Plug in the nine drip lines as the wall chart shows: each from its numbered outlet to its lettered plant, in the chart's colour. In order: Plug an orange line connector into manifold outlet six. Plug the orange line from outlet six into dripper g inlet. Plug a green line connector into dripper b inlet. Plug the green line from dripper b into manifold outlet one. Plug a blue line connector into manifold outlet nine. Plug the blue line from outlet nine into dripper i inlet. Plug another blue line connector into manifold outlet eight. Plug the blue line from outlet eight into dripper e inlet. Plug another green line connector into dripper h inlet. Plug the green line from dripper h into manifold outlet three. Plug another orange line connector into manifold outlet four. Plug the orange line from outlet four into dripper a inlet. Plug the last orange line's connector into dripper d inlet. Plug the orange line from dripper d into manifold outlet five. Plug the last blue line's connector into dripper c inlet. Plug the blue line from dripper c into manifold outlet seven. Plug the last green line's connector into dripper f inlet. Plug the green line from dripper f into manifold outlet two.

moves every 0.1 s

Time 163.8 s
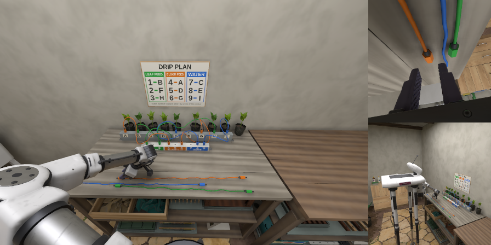C534 R415652338430571498502500400027e419564272 E500534

R491519501
R496514500
R499509500
R500504500
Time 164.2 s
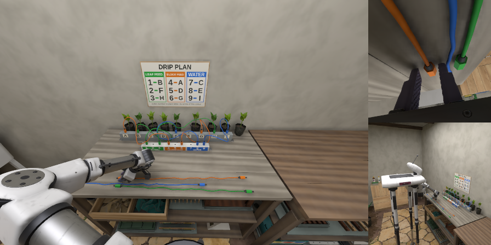C534 R413658339429571499501500400027e418567273 E500534

hold
hold
R500500500500500500473
hold
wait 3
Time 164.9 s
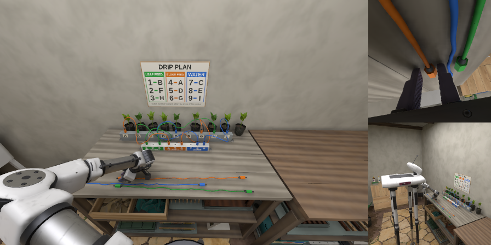C534 R413659339429571499501500400016e418568273 E500534

hold
hold
hold
R500498500
R501494500
